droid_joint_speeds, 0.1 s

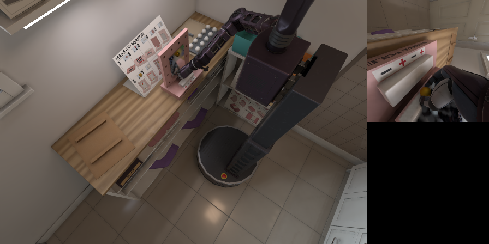R joints 65 34 -112 99 1 -33 9, 505 -36 876, 75 -14 -65, -1 97 -22, 10, tips 11 24 104, 14 55 105, 5 37 58, -9 34 52, -17 33 47. Torso joints 780. Base. Camera -22 556 1817, 29 -32 -90, -79 -61 -4

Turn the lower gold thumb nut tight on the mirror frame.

[-0.60, 0.27, 0.71, -0.14, -0.64, 0.71, 0.41, 1.00, 0.010, 0.015, -0.005, 0.004, -0.015, -0.006, 0.000, 0.000, 0.000, 0.001, -0.001, -0.011, 0.000, 0.000, 0.000, 0.000, 0.000, 0.000, 0.00]
